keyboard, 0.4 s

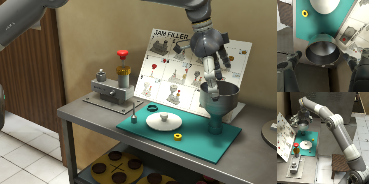R 244 377 895, 30 95 -8, 30 -2 95, 135, tips 0 -81 176, 30 122 159, 0 78 178, -30 125 157. Base. Camera 562, 0 41 91, 100 1 0

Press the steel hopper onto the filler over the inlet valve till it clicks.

> d6 f15 s1 q1 x12 thumb 0 5 0 middle 0 -7 -1
